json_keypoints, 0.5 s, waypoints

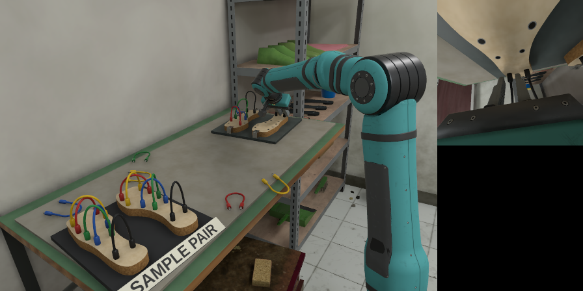R 610 -533 62, -1 -69 -72, 100 0 -1, 22. Camera 47 670 490, 56 -73 -39, -81 -58 -6
{"arm": {"points": [610.9, -450.6, 148.8, 589.2, -533.4, 62.1, 631.2, -533.4, 61.8]}}

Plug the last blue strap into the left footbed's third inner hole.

{"arm": {"points": [630.9, -335.6, 197.1, 604.3, -410.4, 104.8, 646.2, -413.5, 104.7]}}
